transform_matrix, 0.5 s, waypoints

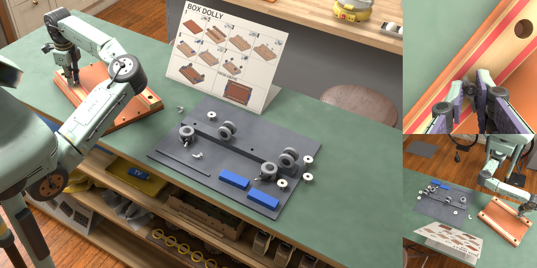R 593 373 949, 0 1 -100, 88 47 0, 14. Base. Camera -69 -778 1894, 56 45 -69, 65 -76 2
matrix: -0.467 0.884 0.000 0.593 0.884 0.467 0.009 0.373 0.008 0.004 -1.000 0.949; gripper: 0.014
base: 0.000 0.000 0.000

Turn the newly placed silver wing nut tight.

matrix: 0.654 0.757 -0.003 0.594 0.757 -0.654 0.001 0.371 -0.001 -0.003 -1.000 0.949; gripper: 0.000
